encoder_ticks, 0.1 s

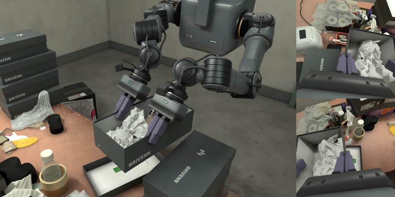R joints 94 -22 -77 17 -66 -36 -55, 733 75 284, 62 -9 -78, -14 -99 0, 6. L joints 61 13 -10 64 -75 -68 -108, 753 222 283, 62 -8 -78, -14 -99 0, 6. Torso joints 364. Base. Camera 1173 547 729, -67 -54 -51, -64 77 2
3117,1801,1168,2243,1299,1637,1426,6,2745,2201,1929,2771,1199,1274,819,6,364,0,0,2048

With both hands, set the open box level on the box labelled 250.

3117,1801,1168,2245,1297,1636,1428,5,2747,2200,1930,2769,1196,1271,821,4,365,0,5,2055
